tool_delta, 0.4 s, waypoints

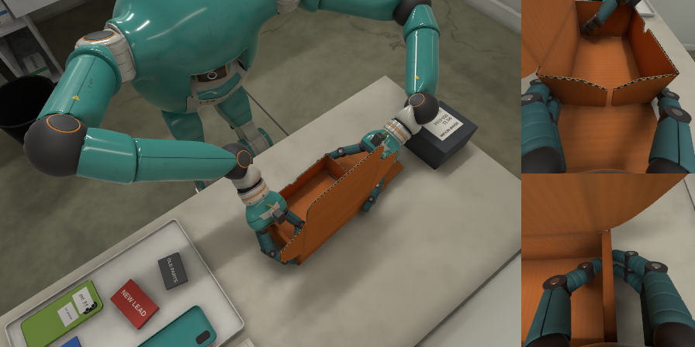R 29 766 256, 47 68 -56, -76 0 -64, 9, tips 0 -15 143, 12 11 146, -12 11 146. L 157 764 421, -71 48 -52, -59 1 81, 126, tips 0 76 145, 12 -78 144, -12 -74 146. Base. Camera 794, -4 86 51, 100 5 0

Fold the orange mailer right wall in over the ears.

R500501500500500500491t500519491i500480491m500480491 L501500501500500500495t500492503i500502501m500508503
